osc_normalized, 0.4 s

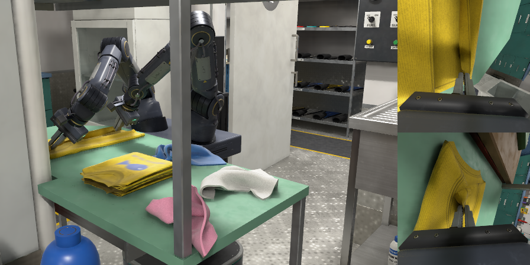R 588 2 886, 35 -61 -71, 36 -61 71, 5. L 297 -48 883, -2 -64 -77, 0 -77 64, 3. Base. Camera 1189 1248 1267, -70 -67 -26, -69 72 0

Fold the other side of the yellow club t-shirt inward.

[0.005, -0.009, 0.014, 0.000, 0.000, 0.000, 0.57, 0.001, -0.009, 0.012, 0.005, -0.011, 0.000, 0.60, 0.000, 0.000, 0.000]
